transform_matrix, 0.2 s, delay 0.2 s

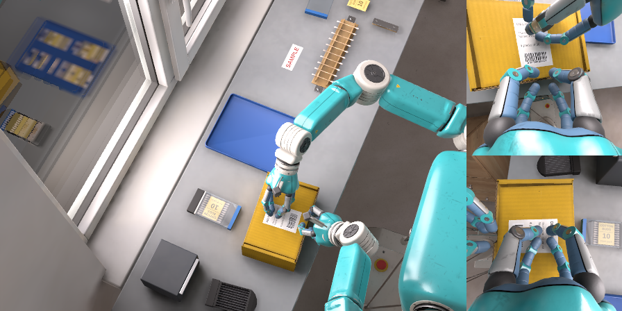R 523 94 107, -3 64 -76, 72 -52 -46, 15, tips 0 -14 123, 13 0 123, 0 14 124, -16 0 124. L 428 94 112, 58 -27 -77, 47 -66 59, 25, tips 0 19 123, 19 0 123, 0 -20 123, -19 0 123. Base. Camera 369 661 1808, 17 -36 -92, -93 -36 -3
right matrix: 0.694 0.719 -0.029 0.523 0.563 -0.517 0.645 0.094 0.449 -0.464 -0.764 0.107; gripper: 0.015; thumb: 0.000 -0.014 0.123; index: 0.013 0.000 0.123; middle: 0.000 0.014 0.124; ring: -0.016 0.000 0.124
left matrix: 0.660 0.474 0.583 0.428 0.706 -0.656 -0.266 0.094 0.256 0.587 -0.768 0.112; gripper: 0.025; thumb: 0.000 0.019 0.123; index: 0.019 0.000 0.123; middle: 0.000 -0.020 0.123; ring: -0.019 0.000 0.123
base: 0.000 0.000 0.000

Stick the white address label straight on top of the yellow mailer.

right matrix: 0.698 0.715 -0.031 0.524 0.564 -0.523 0.639 0.093 0.441 -0.464 -0.769 0.100; gripper: 0.029; index: 0.014 0.000 0.123; middle: 0.000 0.028 0.128; ring: -0.018 0.000 0.125
left matrix: 0.797 0.243 0.553 0.427 0.503 -0.773 -0.386 0.125 0.334 0.585 -0.739 0.122; gripper: 0.015; thumb: 0.000 0.015 0.123; index: 0.014 0.000 0.122; middle: 0.000 -0.013 0.122; ring: -0.014 0.000 0.123
